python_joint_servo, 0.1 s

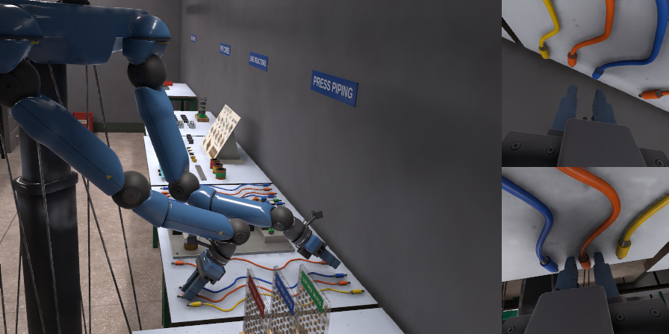R joints -48 38 33 2 -107 3, 349 92 818, -42 -42 -81, 70 -71 0, 24. L joints 18 14 72 -20 -37 -135, 644 444 860, 66 43 -62, -69 68 -26, 24. Torso joints 737. Base. Camera 1061 -859 1559, -47 83 -29, 86 51 7
right.servo_j([-0.835, 0.658, 0.582, 0.032, -1.868, 0.054])
right.gripper.move(0.024)
left.servo_j([0.308, 0.247, 1.253, -0.353, -0.648, -2.354])
left.gripper.move(0.024)
torso.move(0.737)
base.move(0.000, 0.000, 0.000)

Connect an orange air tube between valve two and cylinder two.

right.servo_j([-0.835, 0.659, 0.580, 0.032, -1.867, 0.054])
right.gripper.move(0.000)
left.servo_j([0.308, 0.248, 1.252, -0.352, -0.649, -2.354])
